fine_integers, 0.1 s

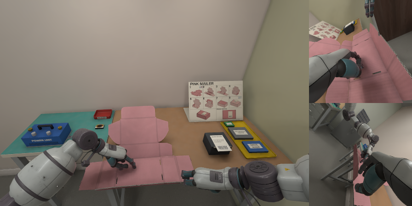R 522 -97 97, 34 25 -91, 0 96 27, 36, tips 22 29 153, 30 86 154, 6 86 154. L 590 268 17, -2 3 -100, -47 88 3, 0, tips 45 -96 117, 40 -136 149, 8 -50 80. Base. Head 9 32. Camera 191 14 686, 84 14 -53, 16 -99 0
52244,-9742,9673,701,27757,3784,3649,2152,2934,15304,2960,8646,15433,605,8601,15438,58961,26792,1670,7524,-30376,-463,0,4457,-9580,11746,4027,-13620,14905,776,-4960,7969,0,0,0,1627,5631

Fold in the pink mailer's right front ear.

53073,-11752,9182,-30,27858,3648,3630,2189,2961,15277,2957,8641,15430,602,8600,15442,58888,26850,732,7483,-30294,-1257,0,4442,-9574,11744,3929,-13217,15106,774,-4951,7968,9,-2,0,1622,5632
